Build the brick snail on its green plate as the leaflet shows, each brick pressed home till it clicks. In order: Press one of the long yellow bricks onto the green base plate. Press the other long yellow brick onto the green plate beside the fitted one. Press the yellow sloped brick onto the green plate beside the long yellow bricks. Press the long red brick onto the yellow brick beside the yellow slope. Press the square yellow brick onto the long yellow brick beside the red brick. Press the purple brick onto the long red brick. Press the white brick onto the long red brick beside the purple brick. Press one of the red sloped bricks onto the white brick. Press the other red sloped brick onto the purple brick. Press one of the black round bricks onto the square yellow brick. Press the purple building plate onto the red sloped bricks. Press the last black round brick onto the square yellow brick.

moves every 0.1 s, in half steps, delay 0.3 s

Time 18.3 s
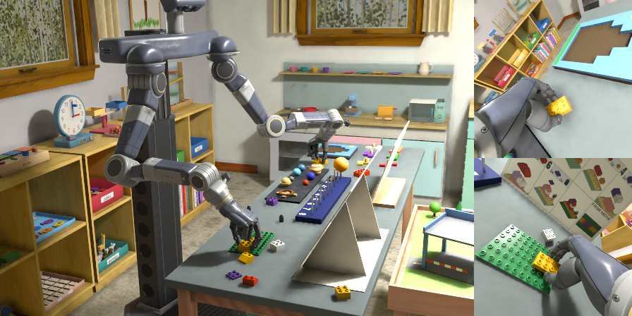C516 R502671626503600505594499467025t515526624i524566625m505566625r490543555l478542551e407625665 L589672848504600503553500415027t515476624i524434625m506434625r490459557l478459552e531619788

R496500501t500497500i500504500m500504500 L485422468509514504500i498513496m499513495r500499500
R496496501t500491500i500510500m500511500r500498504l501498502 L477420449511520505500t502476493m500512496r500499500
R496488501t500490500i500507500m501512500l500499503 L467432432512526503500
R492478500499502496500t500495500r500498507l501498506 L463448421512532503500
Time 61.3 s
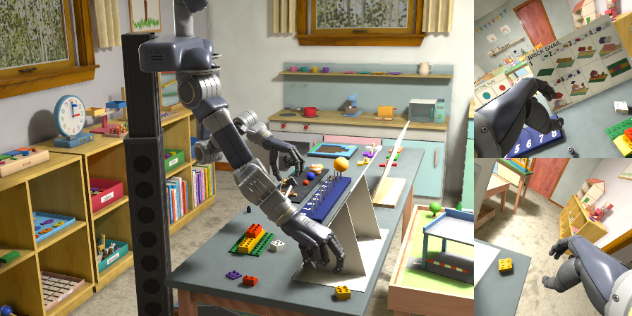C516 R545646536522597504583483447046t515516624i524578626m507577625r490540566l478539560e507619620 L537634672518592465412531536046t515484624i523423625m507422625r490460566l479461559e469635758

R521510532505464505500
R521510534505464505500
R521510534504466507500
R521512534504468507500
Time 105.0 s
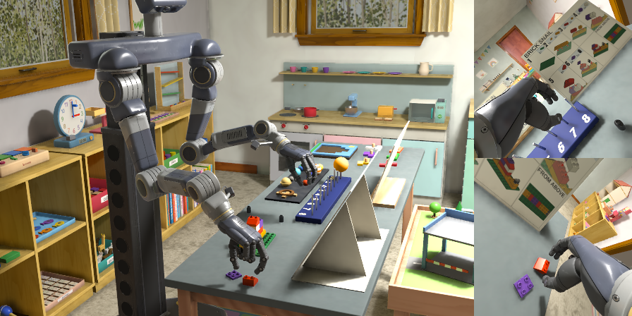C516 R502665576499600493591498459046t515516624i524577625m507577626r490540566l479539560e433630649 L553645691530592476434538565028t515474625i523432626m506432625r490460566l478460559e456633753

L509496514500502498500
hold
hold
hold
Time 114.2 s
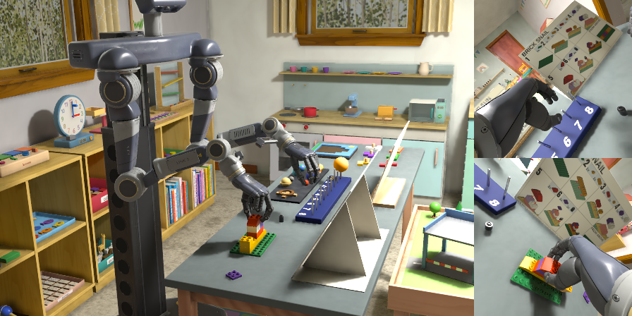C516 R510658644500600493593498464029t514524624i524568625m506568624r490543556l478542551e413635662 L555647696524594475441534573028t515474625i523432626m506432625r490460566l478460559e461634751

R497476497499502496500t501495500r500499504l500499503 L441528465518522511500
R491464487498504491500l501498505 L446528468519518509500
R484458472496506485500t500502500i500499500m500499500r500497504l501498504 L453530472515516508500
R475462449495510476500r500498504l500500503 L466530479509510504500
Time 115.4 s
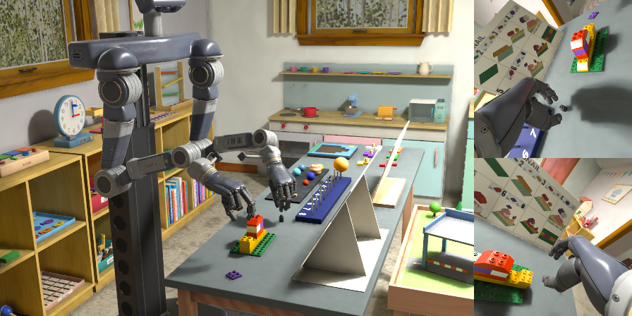C516 R498646614529595486578468446043t515518624i524575625m506576625r490540566l478539559e397633668 L531663683507600496462507592028t515474625i523432626m506432625r490460566l478460559e461634754

R463496413508518494500 L500500502
R467494424507516496500
R472492436505512497500
R477490449503510497500
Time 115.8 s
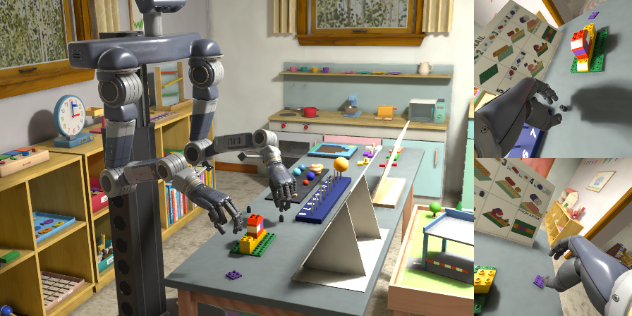C516 R490646595534593485568465436043t515518624i524575625m506576625r490540566l478539559e401634669 L531663683507600495462507592028t515474625i523432626m506432625r490460566l478460559e461634754

R483492461501508496500
R488494474501506496500
R493496486
R497498495498502500500
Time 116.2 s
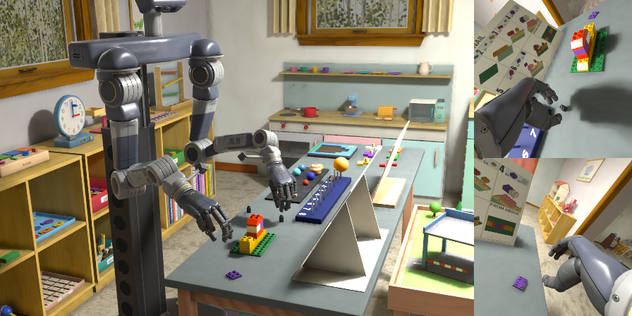C516 R484645579536592486559466427043t515518624i524575625m506576625r490540566l478539559e410635665 L532664683507600495462507592028t515474625i523432626m506432625r490460566l478460559e461634754

hold
hold
hold
hold
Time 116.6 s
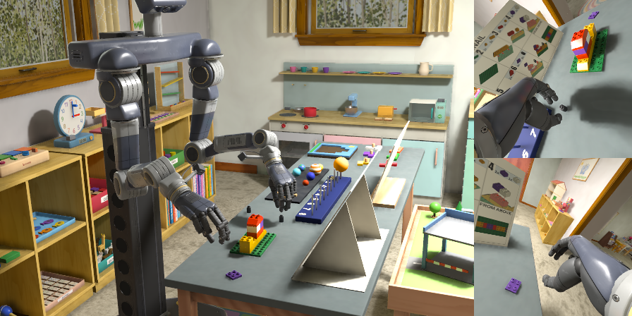C516 R483644576536592485557465426043t515518624i524575625m506576625r490540566l478539559e412635664 L532664683507600495462507592028t515474625i523432626m506432625r490460566l478460559e461634754

L501502496500502500500
L501508494
L499520494
L499530496
R498498501 L500528498
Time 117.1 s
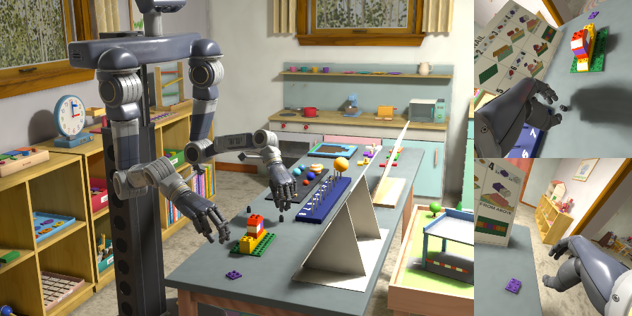C516 R483644576536592485557465426043t515518624i524575625m506576625r490540566l478539559e412635664 L532664682507600496462507592028t515474625i523432626m506432625r490460566l478460559e461634754

L500522500t500495500i500506500m500504500
L498516501t500494500m500505500
L500508502t500494500i500507500m500505500
Lt500495500i500506500m500505500
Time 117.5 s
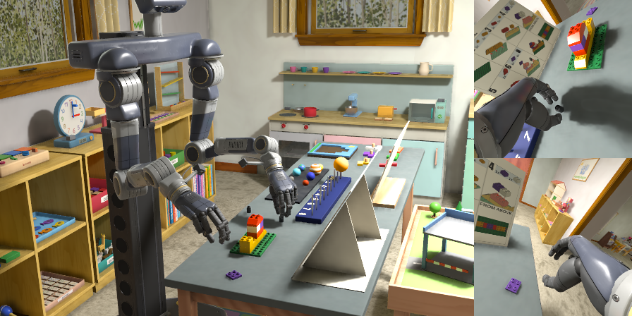C516 R483644576536592485557465426043t515518624i524575625m506576625r490540566l478539559e412635664 L532669681506600495462507592028t515474625i523432626m506432625r490460566l478460559e461634754

L500500502t500495500m500505500
Lt500495499i500504499m500503499r500500499
L498500501t501488496i499507497m500505497r500500497l500500498
Lt501491497i499506498m500503498l501500497
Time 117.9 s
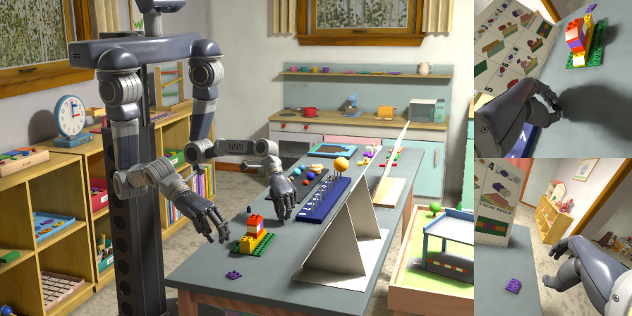C516 R482644576536592485557465426043t515518624i524575625m506576625r490540566l478539559e411635664 L532672681506600495463507592016t515468625i523439626m506437626r490460566l478460559e461634754

Lt502493498i499506498r500500497
Lt502492498m500503499r500500497l501499498
Lr500500497l500500498
Lt502492498m500502500r500500497l500500498
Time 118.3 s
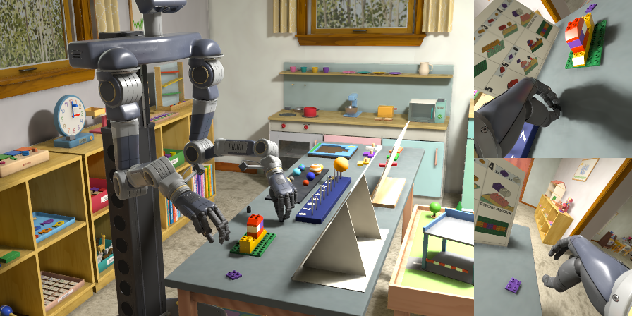C516 R482644576536592485557465426043t515518624i524575625m506576625r490540566l478539559e411635664 L532672681506600495462507592008t514465624i524442626m506441624r490460564l478460558e460634754

Lt502493498r500500497l500500498
Lt501494498l500499498
Lt501495499i499505499r500499498l500499498
Ri500501500 Lt501496499i499504499m500501500r500498499
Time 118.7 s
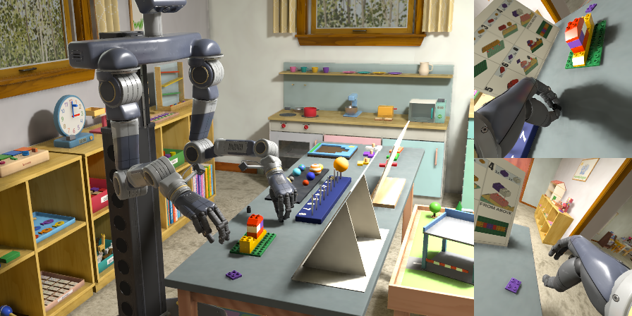C516 R482644576536592485557465426043t515518624i524575625m506576625r490540566l478539559e411635664 L532672681506600495462507592008t515465624i524442626m506441624r490460561l479460555e460634754

Rt500497501i499505501m500496498
Rt500488502i497515502m499483488 Lt502495498r499499501l500500501
Rt500478501i494523500m499470469 Lm500501499
Rt500475498i493522497m500475459
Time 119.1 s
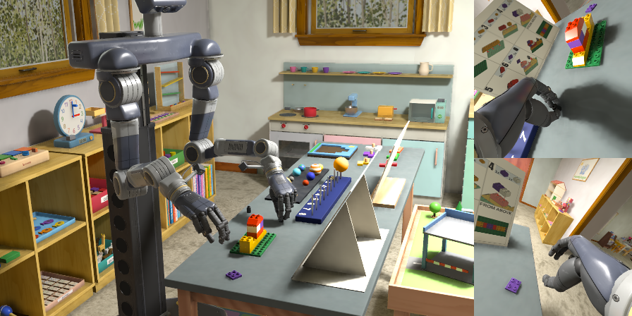C516 R482644576536592485557465426043t515518624i524576625m506576625r490540566l478539559e411635664 L532672681506600495462507592009t515466624i524442626m506441625r490459558l478459553e460634754

Rt500482497i494514497m501487468
Ri497507498
Rm501499493
Rm500500495
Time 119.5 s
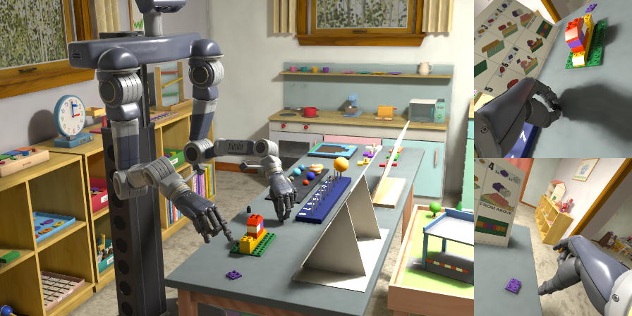C516 R482644576536592485557465426065t515493625i517601625m505544587r490540566l478539559e411635664 L532672681506600495462507592009t515466624i524442626m506441625r490458559l478459553e460634754

Rt500508501i500496501 L500498502t501493498i499505498m500502499
Rt500516501i500488502 L500488500t501492498i499506498r500500499l501500499
Rt500515498i500489501 L501478496498502500500t501491498r500499498
Rt500512493i500487495 L502464482492502498500i499506498m500503499l500499498
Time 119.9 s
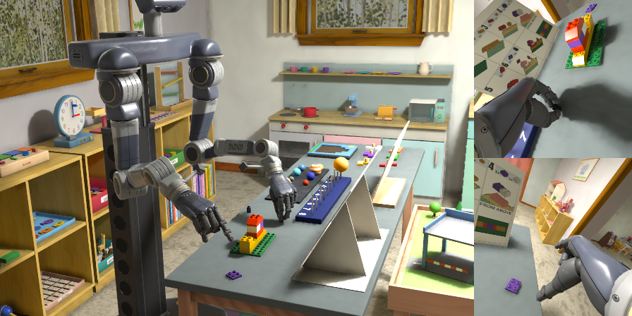C516 R482644576536592485557465426072t515488623i516606624m506543575r490540566l478539559e411635664 L532672681506600496462507592009t515466624i524442626m506441625r490458559l478459553e460634754

Rt500512486i499488490 L505450464487504495500t502491498r500499498
Rt501510485i501487483 L500446440481506493500t502492498m500502499
Rt500505491i501490487 L493450420479508493500t502493498
Rt500504495i500497493 L482458411479510493500t502494499i499505499m500501500
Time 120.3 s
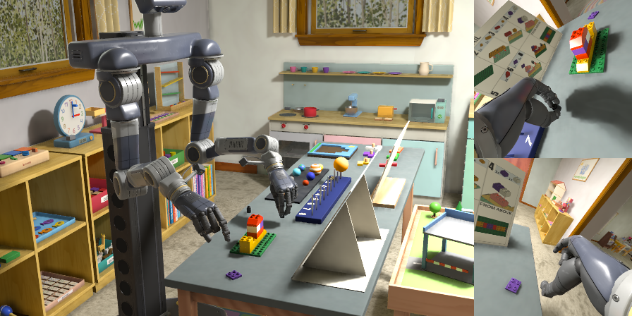C516 R482644576536592485557465426043t515507620i516588623m506543574r490540566l478539559e411635664 L533666678508599492464511593008t515465624i524442626m506442624r490457557l478458552e462634753

Rt500502500i499500500 L473464409481510493500t502495499i499504499r500500501l501501501
Rt501509498i501493498m500500498r500500498l501500499 L464470409483510496500
Rt500502499i500497499m500500499r500501500l501500500 L458474410486512497500t501495498r500501502l501501502
Rt500499499i500500499m500500501r500500501 L451480412488512497500t501496499r500501502
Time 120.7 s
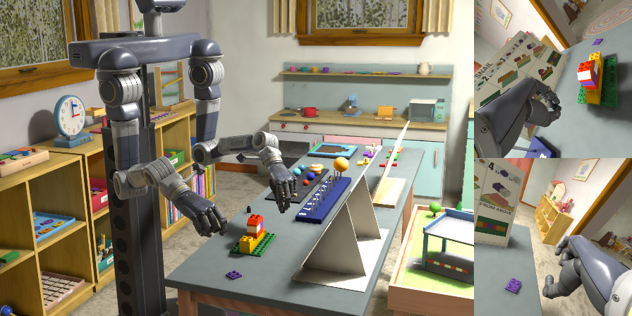C516 R483644576536592485557465426029t516516607i516577608m506543574r490540566l478539559e411635664 L530656659511596476471526592009t515465625i524442626m506441625r490457556l478458551e468635751

Rm500500501r500500501 L446486415490510498500t501497499i499504499m499500500r500501502l500501502
L441492422496510501500i499503499r500501502l500501502
L437498429500510502500t501497499m500499500r500501502
L441508445502506500500r500500502l501500502
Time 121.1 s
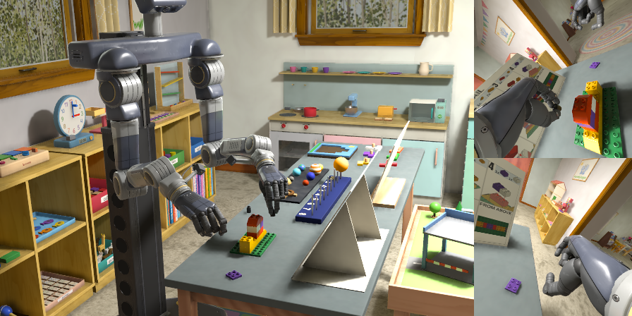C516 R482644576536592485557465426025t516519606i516575607m506543574r490540566l479539559e411635664 L520651639511594466479535591009t515466624i524442626m506441625r490458559l479459553e476634747

L448520461504504501500t501496499m500501500
L460526478504504501500t501493498i500505498m500502499l501500500
L474528490504502501500t501492498i499506498m500503499r500500498l500499498
L488524499m500502499
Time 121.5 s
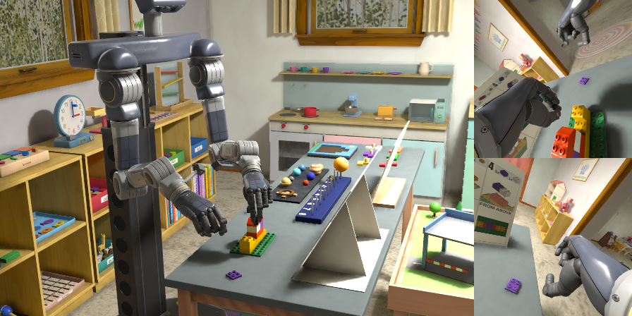C516 R482644576536592485557465426027t516518606i516575607m506543574r490540566l479539559e411635665 L507652624508594466485534593010t515466624i523442626m506441625r490459561l479460556e483633739

L496516501t502492498m500502499r500500497l500500498
L500512502r500499497l500499498
L500506502l500499498
L500502502t501493498
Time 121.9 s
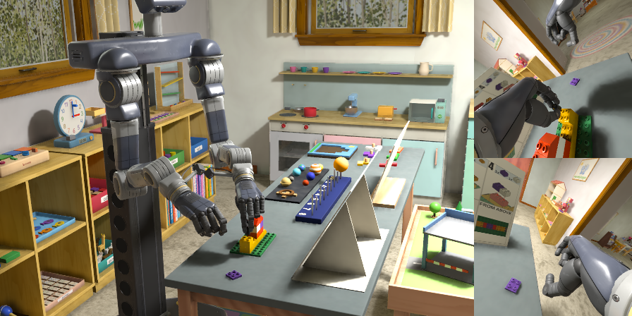C516 R482644576536592485557465426027t516518606i516575607m506543574r490540566l479539559e411635665 L502657622507595469486532594009t515465624i524442626m506442625r490459560l478459554e483633737

hold
Lt501494498i499505498
hold
Lm500501500
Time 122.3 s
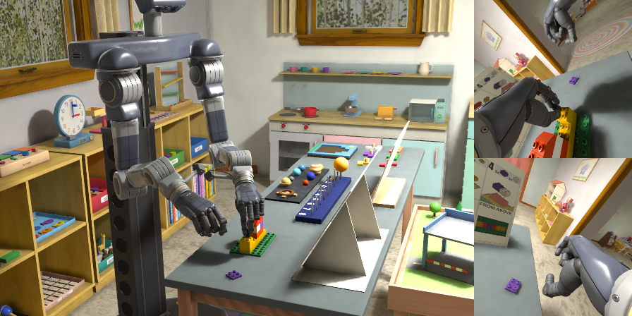C516 R482644576536592485557465426027t516518606i516575607m506543574r490540566l479539559e411635664 L502659621507595469486532594009t515465624i524442626m506442624r490458557l478458552e483633738

Lt502491498m500502500
Lt502489497i499507498m500503499
Lr500499499l500500499
Lt501491497i499507498
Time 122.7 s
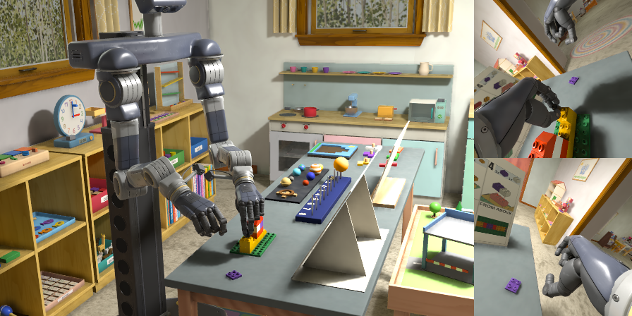C516 R482644576536592485557465426027t516518606i516575607m506543574r490540566l479539559e411635664 L502659622507595469486532594009t515466624i524442625m506442625r490458557l478458552e483633738

Lt501494498i499505498m500502499
L501498504t501496499i499504499m500501500r500500501l501500501
Lt501496499r500501502l501501502
R499498504 Lr500501503
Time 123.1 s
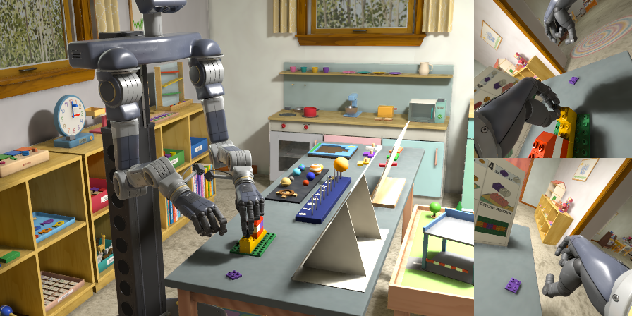C516 R482644576536592485557465426027t516518606i516575607m506543574r490540566l479539559e411635664 L502659622507595469486532594008t515465624i524442626m506442625r490457556l478458551e483633738

L500498502m500501499l500501502
hold
hold
Lt501496499r500501501l501500501
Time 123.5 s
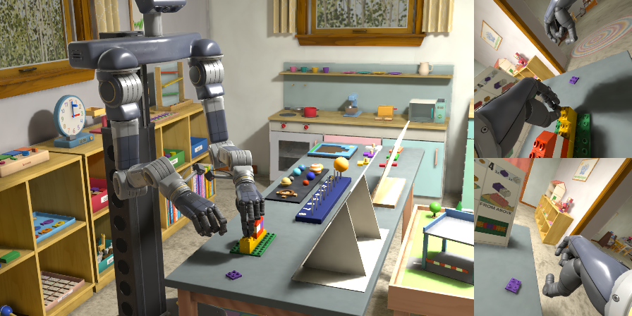C516 R482644576536592485557465426027t516518606i516575607m506543574r490540566l479539559e411635665 L503659622507595469486532594009t515466624i524442626m506441625r490458558l479459553e483633738

hold
hold
L500504502500500498500
L500508500
L499506498
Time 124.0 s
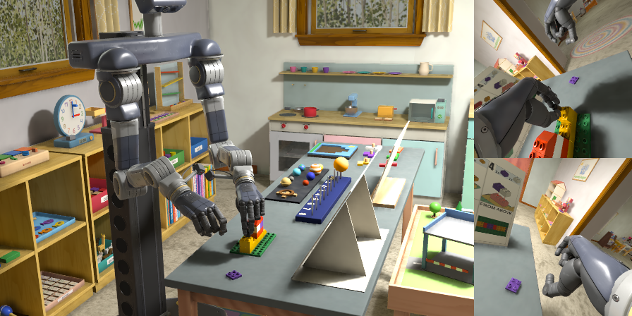C516 R482644576536592485557465426027t516518606i516575607m506543574r490540566l479539559e411635665 L503659622507595469486532594009t515466624i524442626m506441625r490459560l479460555e483633738

L500502498
L500502498
L500500498502498500500
L501498494514500501500
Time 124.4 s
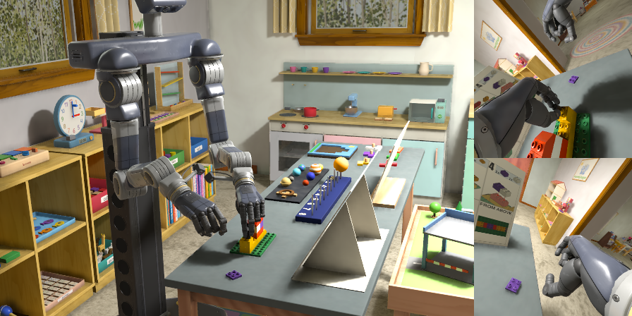C516 R482644576536592485557465426027t516518606i516575607m506543574r490540566l479539559e411635665 L503660621508595469486532594009t515466624i524442626m506441625r490459560l479460555e483633737

L500500490526500504500
L500500490532500506500
L500502492532500506500
L499508496520500503500t502495499i499503499
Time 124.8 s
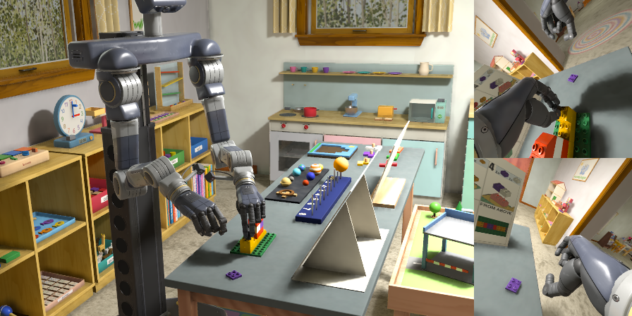C516 R482644576537592485557465426027t516518606i516575607m506543574r490540566l479539559e411635665 L503660620507597476485525596009t515466624i524443626m506441625r490459560l479460555e485632735

R500498502 L500514502
L499512504
L499512504t502494499r499499499l500500499
Lt502493498i499504498m500502499r499499498
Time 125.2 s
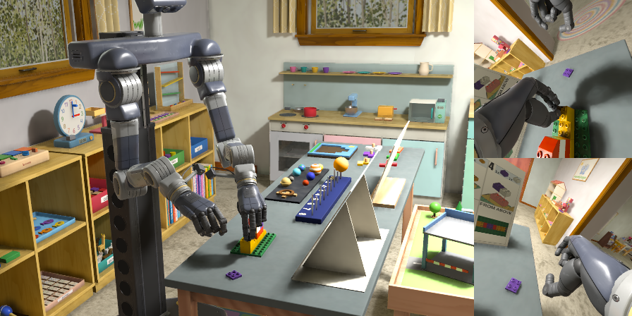C516 R482644576536592485557465426027t516518606i516575607m506543574r490540566l479539559e411635665 L503661619504600494485507599009t515466624i524443626m506441624r490459560l479460555e491628724

Ll500499498
R502500500 Lt501495499i500503499m500501500
R503506505504500501500 L500506502t500498500i500501500r500500501l500500501
R506514510507498504500 L500502502t500501500i500499500m500499500
R513526515513498505500 L500498502t500502500i500498500m500498500
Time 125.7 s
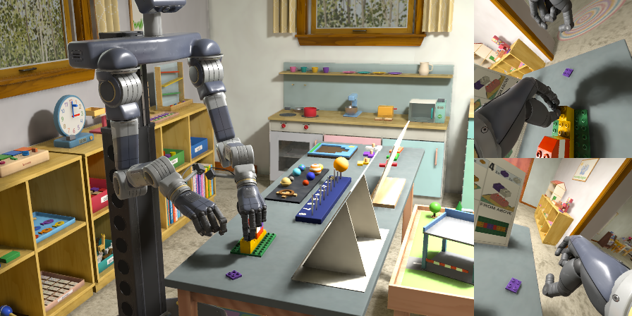C516 R482644576537592485557465426027t516518606i516575607m506543574r490540566l479539559e411635665 L503661619505600494485507599008t515466624i523443625m506442624r490458559l479460554e491628724

R519536523519498509500 L500492502t500504500i500496500m500496500
R524542528524498510500 L499488504t500505500i500495500m500495500
R525544533528500511500 L499484504t500507500i500491500m500493500r500500502l500500501
R524544530526500512500 L499480504t500505500m500495501l500500502
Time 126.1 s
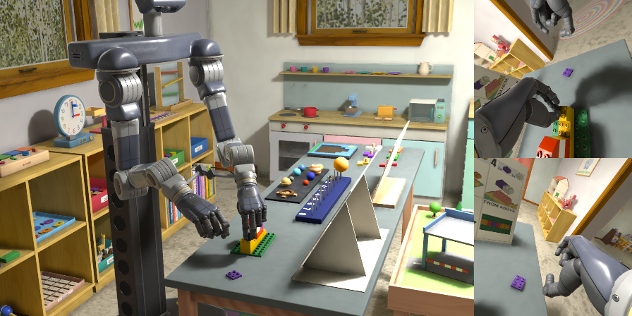C516 R484648578535593491559471424027t516518606i516575607m506543574r490540566l479539559e412635664 L503661619505600494485506599011t515467624i524442625m506440624r490458560l478459554e491628724

R521542526520498509500 L496476507500500498500r500500502
R514538518515500506500 L485472527500498492500m500499501r500500502l500500502
R507536512509500504500 L470470548497496485500m500499500r500500502
R502524509 L456480572489498479500r500500502
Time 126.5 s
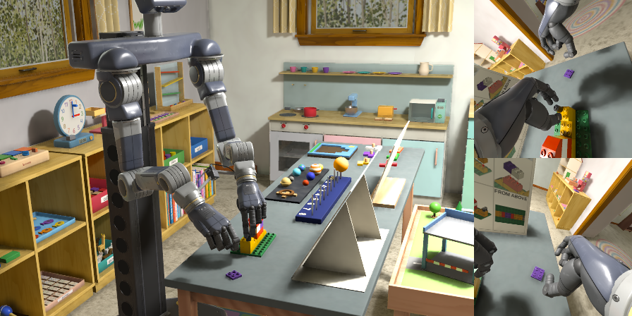C516 R489658585526596510561491421027t516518606i516575607m506543574r490540566l479539559e417634661 L503658619505600494485507599026t515474624i524433625m506433625r490458561l478459556e491627724

R501514504500500500500 L447492590481502475500l501500501
L451502599477506478500r500501501
R500500502500500500500 L461508602476512482500r500501501
L473512605479520487500l500501501
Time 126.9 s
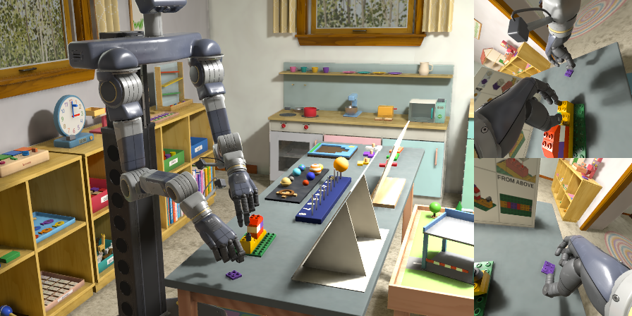C516 R492666588523596518561500421027t516518606i516575607m506543574r490540566l479539559e418634660 L499653627513599492484510598028t515475624i524432625m506432625r490458563l478460557e485632733

L485516605483526492500r500501501
L499516598488528497500
L509512591494528501500l501501501
L516510586501530502500
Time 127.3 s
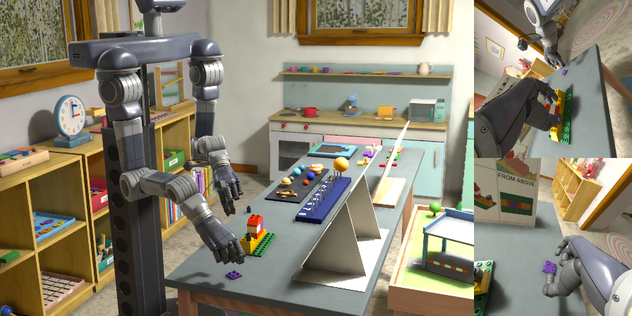C516 R492667588523596518561500421027t516518606i516575607m506543574r490540566l479539559e418634660 L489654651526592471496531595028t515475624i524432625m506432625r490459565l478460558e460632764

L522510581507534504500
L522510577509536506500
L524508572513536507500
L527508566517534504500
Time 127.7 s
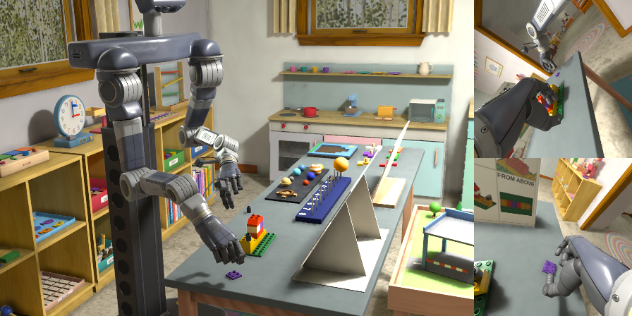C516 R492667588523596518561500421027t516518606i516575607m506543574r490540566l479539559e418634660 L491656671519590462516536592028t515475624i524432625m506432625r490460566l479461560e453624783

L529510560519532505500
L528510556522532503500
L529510552522530501500
L526510547522526501500
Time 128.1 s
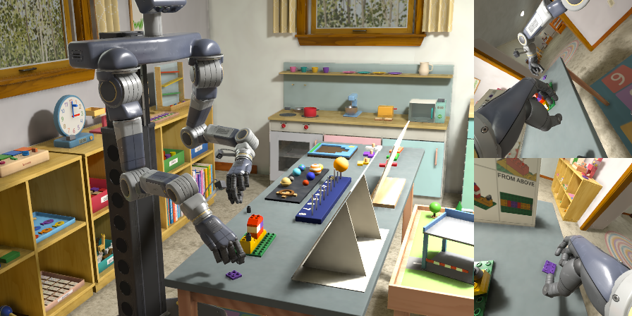C516 R492667588523596518561500421027t516518606i516575607m506543574r490540566l479539559e418634660 L497658687507594466539528588028t515475624i524432625m506432625r490460566l479461560e456625782

L521510540520522501500
L517508531518516500500
L513508522516512500500
L510508517511510498500
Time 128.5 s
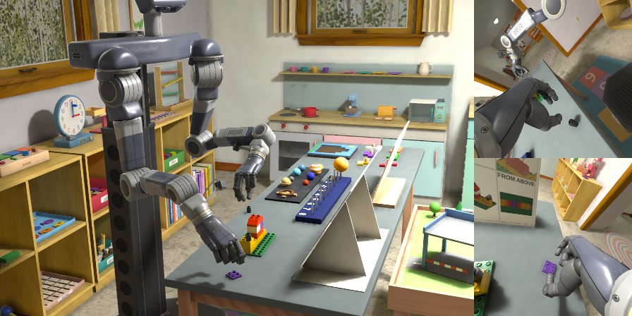C516 R492667588523596518561500421027t516518606i516575607m506543574r490540566l479539559e418634660 L503661700500598480558516580028t515475624i524432625m506432625r490460566l479461560e461631770

L506508510506506499500
L501506506
hold
hold
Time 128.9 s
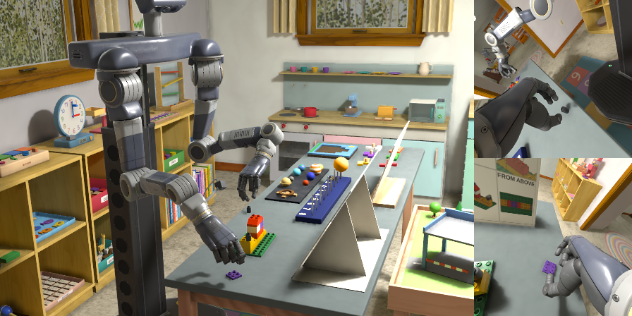C516 R492667588523596518561500421027t516518606i516575607m506543574r490540566l479539559e418634660 L507662705499600491566508575028t515475624i524432625m506432625r490460566l479461560e463633761

L500498500
hold
hold
R500506498
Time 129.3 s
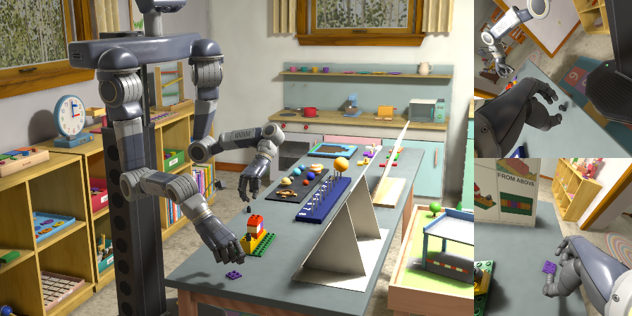C516 R492667588523596518561500421027t516518606i516575607m506543574r490540566l479539559e418634660 L507663706499600492566507574028t515475624i524432625m506432625r490460566l479461560e463633761

R503516495
R504528491
R504536493e510500502
R501536496
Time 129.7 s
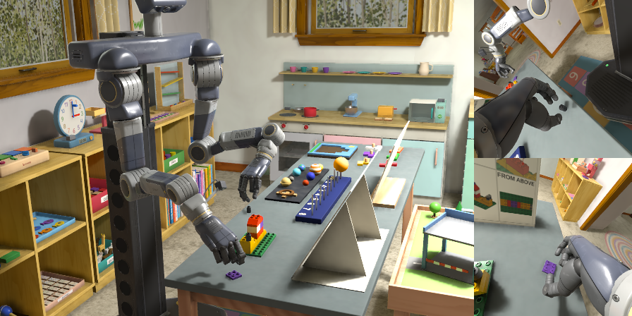C516 R492668588523596518561500421027t516518606i516575607m506543574r490540566l479539559e418634660 L507663706499600492566507575028t515475624i524432625m506432625r490460566l479461560e464633760

R500530500
R498520500
R498512501
hold
